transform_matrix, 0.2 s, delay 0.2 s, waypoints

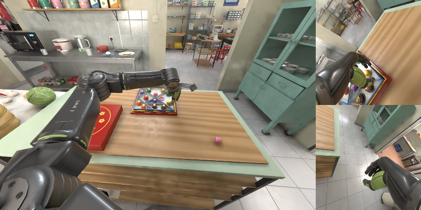R 290 -446 229, 0 0 -100, 97 -25 -1, 15, tips 15 32 125, 21 62 125, 4 62 125, -12 62 122, -27 64 109. L 613 191 86, 1 9 -100, -100 -2 -1, 38, tips 15 -20 125, 24 -74 125, 7 -74 126, -10 -40 66, -22 -39 60. Base. Head 27 39. Camera 97 38 476, 70 36 -62, 46 -89 0
right matrix: 0.254 0.967 -0.005 0.290 0.967 -0.254 0.003 -0.446 0.001 -0.005 -1.000 0.229; gripper: 0.015; thumb: 0.015 0.032 0.125; index: 0.021 0.062 0.125; middle: 0.004 0.062 0.125; ring: -0.012 0.062 0.122; little: -0.027 0.064 0.109
left matrix: 0.024 -1.000 0.006 0.613 -0.996 -0.023 0.086 0.191 -0.086 -0.008 -0.996 0.086; gripper: 0.038; thumb: 0.015 -0.020 0.125; index: 0.024 -0.074 0.125; middle: 0.007 -0.074 0.126; ring: -0.010 -0.040 0.066; little: -0.022 -0.039 0.060
base: 0.000 0.000 0.000
head: 0.474 0.672

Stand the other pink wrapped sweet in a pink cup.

right matrix: 0.254 0.967 -0.004 0.290 0.967 -0.254 0.003 -0.446 0.002 -0.005 -1.000 0.229; middle: 0.004 0.061 0.126; ring: -0.012 0.063 0.122
left matrix: 0.023 -1.000 -0.003 0.551 -0.992 -0.023 0.122 0.050 -0.122 0.000 -0.993 0.074; little: -0.021 -0.039 0.060
base: 0.000 0.001 0.000
head: 0.475 0.672
